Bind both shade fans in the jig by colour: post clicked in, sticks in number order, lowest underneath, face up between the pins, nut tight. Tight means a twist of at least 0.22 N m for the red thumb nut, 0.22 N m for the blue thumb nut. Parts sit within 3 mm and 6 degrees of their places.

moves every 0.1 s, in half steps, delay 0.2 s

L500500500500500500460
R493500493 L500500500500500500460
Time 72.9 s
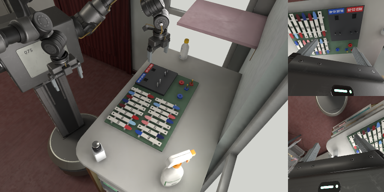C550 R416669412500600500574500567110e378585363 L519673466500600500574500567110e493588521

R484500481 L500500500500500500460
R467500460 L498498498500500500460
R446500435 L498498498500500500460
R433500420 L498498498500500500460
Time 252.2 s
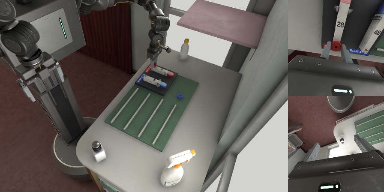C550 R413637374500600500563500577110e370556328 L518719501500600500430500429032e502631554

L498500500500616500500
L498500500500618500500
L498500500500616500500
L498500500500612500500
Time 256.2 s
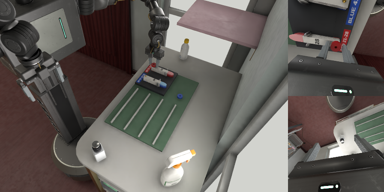C550 R412637374500600500563500577110e370556328 L518719501500600500406500535040e504624553

L500500500500384500500
L500500500500382500500e502496498
L500500500500382500500
L500498498500382498500
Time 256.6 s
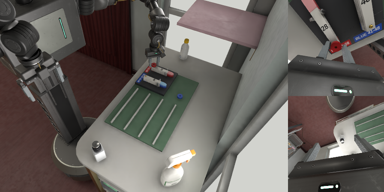C550 R412637374500600500563500577110e370556328 L518720501500600500412500452040e504624553

L498500500500382500500
L500500500498382500500
L500500500500382500500
L500500500500384500500
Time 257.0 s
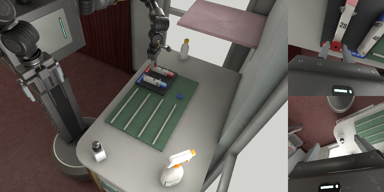C550 R412637374500600500563500577110e370556328 L518719501500600500481500402040e504624553

L500500500500384500500e502496498
L500500500500382500500
L500498498500384500500
L498500500500384500500
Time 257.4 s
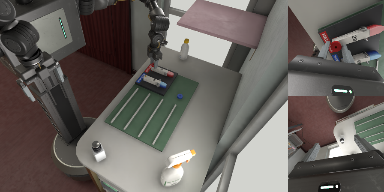C550 R412637374500600500563500577110e370556328 L518720501500600500562500422040e504624553

L498500500500382500500
L500500502500382500500
L500500500500382500500
L500500500500384500500
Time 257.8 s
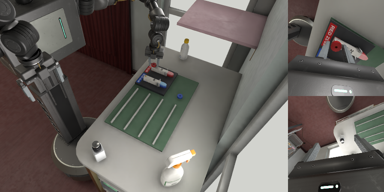C550 R412637374500600500563500577110e370556328 L518719500500600500600500497040e504625553

L500498500500384500500e502496498
L500500500500382500500
L500500498498384500500
L498500500498406500500
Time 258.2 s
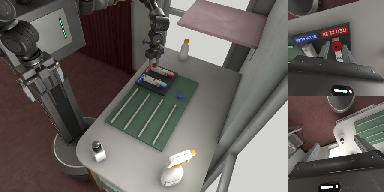C550 R412637374500600500563500577110e370556328 L518719501500600500567500574040e504625553

L498498502500438500500
L500498500500460500500
L500500500500468500500
L500500500500470500500
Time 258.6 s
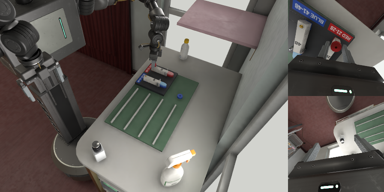C550 R412637374500600500563500577110e370556328 L518719501500600500513500599040e503625553

L500500500500470500500
L500500500500472500500
L500500500500480500500e496514502
L500500500500490500500
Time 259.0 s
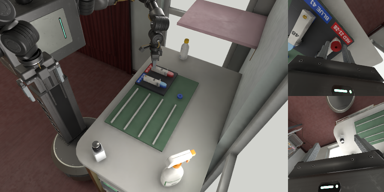C550 R412637374500600500563500577110e370556328 L518719501500600500490500600040e503625553

hold
hold
hold
L500500500500500500460
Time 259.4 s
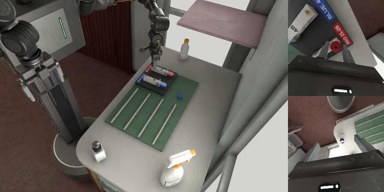C550 R412637374500600500563500577110e370556328 L518720501500600500483500599040e503627554

hold
hold
hold
L498500500500502500500
L498500500500534500500
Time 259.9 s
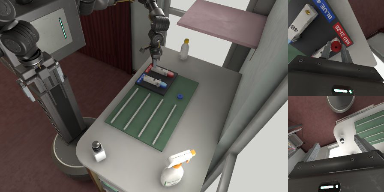C550 R412637374500600500563500577110e370556328 L518720501500600500483500599031e503627554

L498500500500580500500
L498500500500610500500
L498500500500616500500
L498500500502616500500
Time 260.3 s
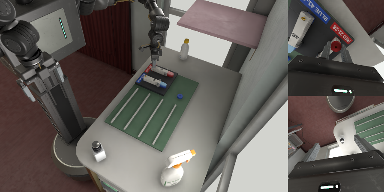C550 R412637374500600500563500577110e370556328 L518720501500600500522500598031e503627554

L498500500502616500500
L498500500500618500500
L500500500500618500500
L500500500502616500500
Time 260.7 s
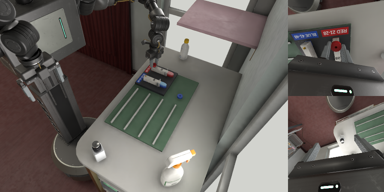C550 R412637374500600500563500577110e370556328 L518720501500600500588500547031e503627554

L500500500500616498500
L500500500500618500500
L500500500502616498500e504494496
L500500500500616498500
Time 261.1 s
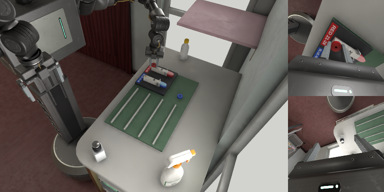C550 R412637374500600500563500577110e370556328 L518720501500600500593500463031e503628554

L500500500500618500500
L500500500500616498500
L500500500500618498500
L500500500500616500500
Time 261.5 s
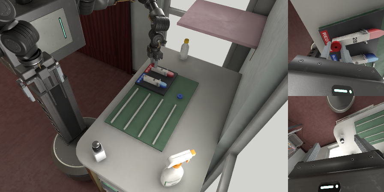C550 R412637374500600500563500577110e370556328 L518720501499600500532501405031e503627553

L500500500500616500500
L500500500498616500500
L500500500498616500500
L500500500500618500500
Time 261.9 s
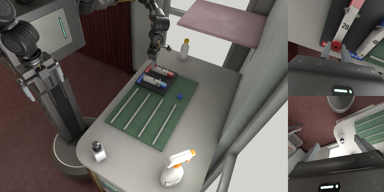C550 R412637374500600500563500577110e370556328 L518720501500600501449500414031e503627553

L500500500500618500500e502492500
L500500500500618500500
L500500500500618500500
L498500500500618500500
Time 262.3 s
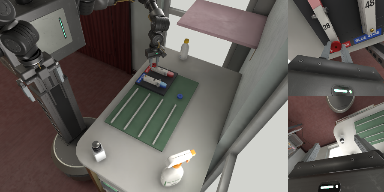C550 R412637374500600500563500577110e370556328 L518720501500600500401500483031e503626553

L498500500500616500500
L500500500500590502500
L500500500500554500500
L498500500500534500500
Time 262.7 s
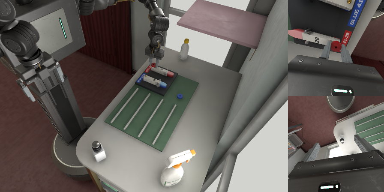C550 R412637374500600500563500577110e370556328 L518720501500600500422500562031e503626554

L498500500500528500500
L498500500500526500500
L500500500500526502500
L498500500500526500500
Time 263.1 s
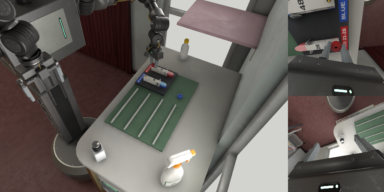C550 R412637374500600500563500577110e370556328 L518720501500600500441500581031e503626554

L498500498500524500500e504492496
L500500498502520502500e511478489
L500500500500512500500
hold
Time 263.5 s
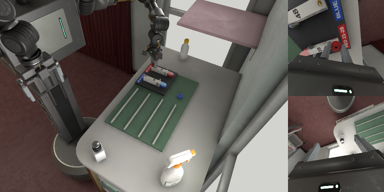C550 R412637374500600500563500577110e370556328 L518720501500600500457500590031e504624553

hold
hold
L498500500500500500510
L498500500500500500509
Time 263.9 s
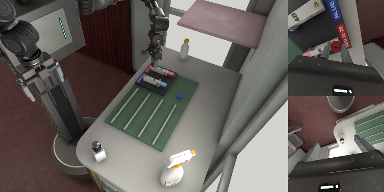C550 R412637374500600500563500577110e370556328 L518720501500600500460500592031e504623553

hold
hold
L500498500500478500500
L500500500500432500500e504496494
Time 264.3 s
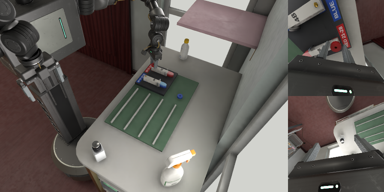C550 R412637374500600500563500577110e370556328 L518720501500600500460500592040e504623553

L500500500500398500500
L502498498500386500500
L500500500500384500500
L500500500500382500500
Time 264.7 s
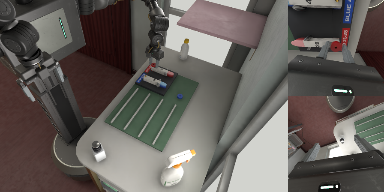C550 R412637374500600500563500577110e370556328 L518720501500600500413500549040e504623553

L500500500500384500500
L500500500500382500500
L500500500500384500500
L498500500500382500500e502496498
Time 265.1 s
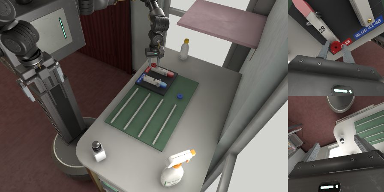C550 R412637374500600500563500577110e370556328 L518720501500600500406500465040e504624553

L500498500500382500500
L500498500500384500500
L498500500500384500500
L500500500500384498500
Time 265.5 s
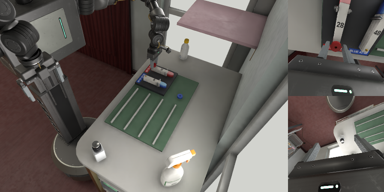C550 R412637374500600500563500577110e370556328 L518720501500600500466500406040e504624553

L500500500500384500500
L500500500498382500500
L500500500500384500500
L500500500500384500500e502498498
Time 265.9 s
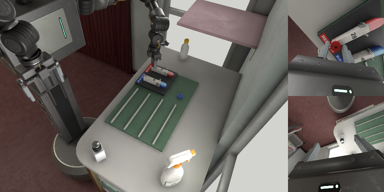C550 R412637374500600500563500577110e370556328 L518720501500600500550500413040e504624553

L500500500500384500500
L500498500500384500500
L498500500500382500500
L498500500500382500500
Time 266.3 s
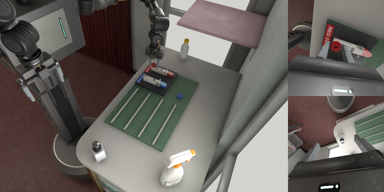C550 R412637374500600500563500577110e370556329 L518720501500600500598500481040e504624553

L500500500500382500500
L500500500498382500500e500496500
L500500500498384500500
L500498500500384500500
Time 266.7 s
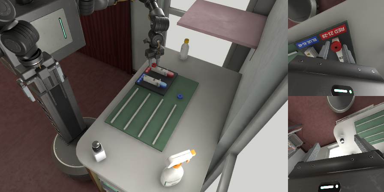C550 R412637374500600500563500577110e370556328 L518720501500600500578500563040e504625553

L500500500500398500500
L500500498500430500500
L500500500500452500500
L500500500500462500500
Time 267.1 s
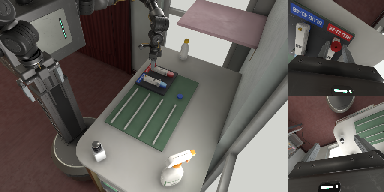C550 R412637374500600500563500577110e370556328 L518720501500600500517500599040e504625553

L500500500500464500500
L498500500500464500500
L498500500500474500500e496508504
L500498500500488500500
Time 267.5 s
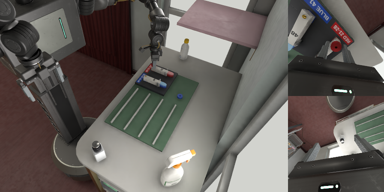C550 R412637374500600500563500577110e370556328 L518720501500600500489500599040e504625553

hold
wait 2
L500500500500500500460
hold
hold
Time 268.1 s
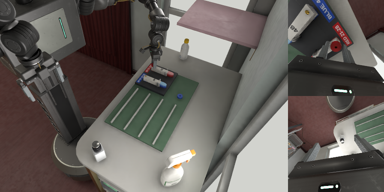C550 R412637374500600500563500577110e370556328 L518720501500600500484500599040e503626553

hold
L498500500500514500500
L498500500500556500500
L498500500500598500500
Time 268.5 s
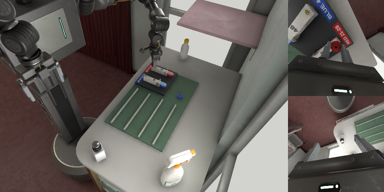C550 R412637374500600500563500577110e370556328 L518720501500600500485500599032e503626553

L498500500500614500500
L498500500500616500500
L498500500500618500500
L498500500500616500500
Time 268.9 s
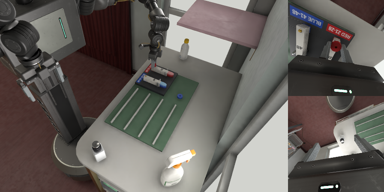C550 R412637374500600500563500577110e370556328 L518720501500600500552500585032e503626554

L500500500500618500500
L500500500502616500500
L500500500502616500500
L500500500500616500500
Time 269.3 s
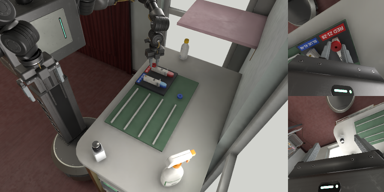C550 R412637374500600500563500577110e370556328 L518720501500600500599500516032e503627554

L500500500500618500500
L500500500500616498500
L500500500500616498500e502494498
L500500500500616500500
